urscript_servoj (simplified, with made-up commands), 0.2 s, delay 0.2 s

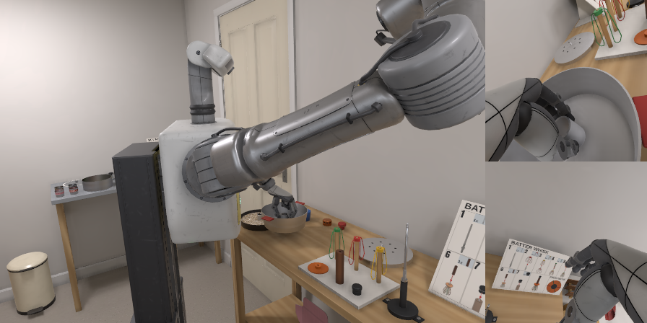R joints 102 68 -55 99 -94 97 -127, 568 -177 571, 0 0 -100, 100 0 0, 104, tips 9 -10 133, 25 112 135, 7 113 135, -11 113 131. L joints -38 59 10 135 51 -49 7, 350 468 81, 1 -1 -100, -96 29 -1, 25, tips 15 -30 134, 26 -71 135, 6 -71 135, -11 -46 61. Torso joints 832. Base. Camera 87 -857 643, 7 97 -22, 99 -8 -5
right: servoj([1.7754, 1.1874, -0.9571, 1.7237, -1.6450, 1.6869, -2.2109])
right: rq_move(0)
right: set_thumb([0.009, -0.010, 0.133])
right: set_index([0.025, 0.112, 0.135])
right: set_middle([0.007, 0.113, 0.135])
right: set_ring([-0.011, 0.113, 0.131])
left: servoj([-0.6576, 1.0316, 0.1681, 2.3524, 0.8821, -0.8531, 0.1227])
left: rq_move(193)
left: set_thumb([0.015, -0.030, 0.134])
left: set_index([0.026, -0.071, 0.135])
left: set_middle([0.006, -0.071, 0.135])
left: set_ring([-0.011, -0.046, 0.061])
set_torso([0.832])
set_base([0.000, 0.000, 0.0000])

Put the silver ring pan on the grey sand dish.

right: servoj([1.7752, 1.1867, -0.9578, 1.7222, -1.6460, 1.6865, -2.2121])
left: servoj([-0.8707, 0.9867, 0.4439, 2.3292, 0.9536, -0.8413, 0.1959])
left: rq_move(230)
left: set_thumb([0.017, -0.060, 0.123])
left: set_index([0.023, -0.055, 0.130])
left: set_middle([0.006, -0.056, 0.129])
left: set_ring([-0.011, -0.046, 0.060])
set_base([0.000, 0.000, -0.0003])
